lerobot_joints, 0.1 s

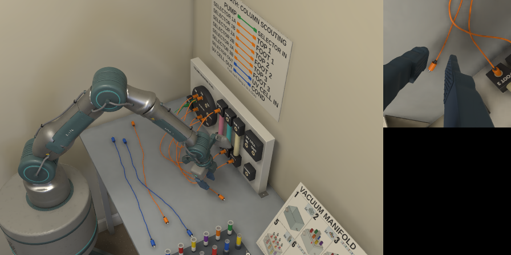R joints 34 37 103 24 30 17, 560 -294 90, 29 5 -96, 90 33 29, 30. Torso joints 161. Base. Camera -201 -1169 1451, 44 58 -69, 79 -61 0
{"j1.pos": 33.8, "j2.pos": 36.8, "j3.pos": 102.5, "j4.pos": 23.7, "j5.pos": 30.3, "j6.pos": 17.1, "grip.pos": 33, "t1.pos": 161.2, "forward.pos": 0.0, "left.pos": 0.0, "turn_left.pos": 0.0}

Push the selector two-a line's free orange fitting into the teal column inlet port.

{"j1.pos": 36.3, "j2.pos": 41.5, "j3.pos": 99.0, "j4.pos": 29.2, "j5.pos": 28.9, "j6.pos": 17.0, "grip.pos": 33, "t1.pos": 161.2, "forward.pos": -0.1, "left.pos": 0.0, "turn_left.pos": 0.0}
